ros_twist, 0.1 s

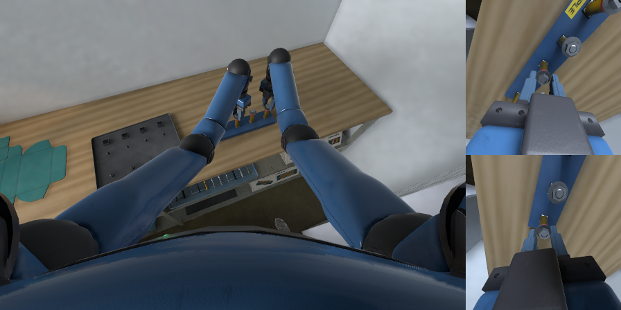R 695 -173 109, 0 -1 -100, 67 74 -1, 30. L 642 -31 107, 0 0 -100, 67 74 0, 30. Base. Camera 95 -1 756, 47 -1 -88, -2 -100 0

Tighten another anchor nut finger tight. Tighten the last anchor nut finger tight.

right_twist: {linear: {x: 0.000, y: 0.000, z: 0.000}, angular: {x: 0.00, y: 0.00, z: 0.00}}
right_gripper: {position: 0.003}
left_twist: {linear: {x: 0.000, y: 0.000, z: 0.000}, angular: {x: 0.00, y: 0.01, z: 0.06}}
left_gripper: {position: 0.000}
cmd_vel: {linear: {x: 0.000, y: 0.000}, angular: {z: 0.00}}
